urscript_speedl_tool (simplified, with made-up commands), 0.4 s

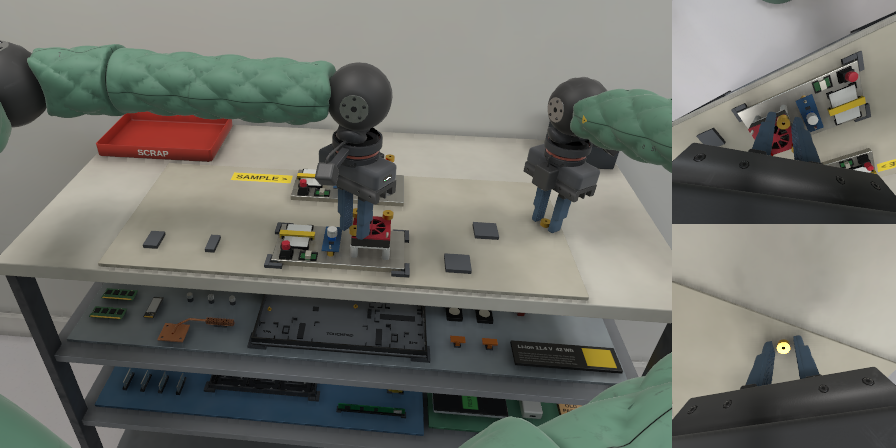R 369 546 792, 0 100 0, 47 0 -88, 28. L 31 493 696, 0 100 0, -73 0 68, 24. Camera 569, 0 58 82, 100 -1 0

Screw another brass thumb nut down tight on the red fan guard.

right: speedl(in_tool([0.000, 0.000, 0.000, 0.00, 0.00, 0.00]), a=5)
right: rq_move(191)
left: speedl(in_tool([0.000, 0.001, 0.001, 0.00, 0.01, -2.09]), a=5)
left: rq_move(200)
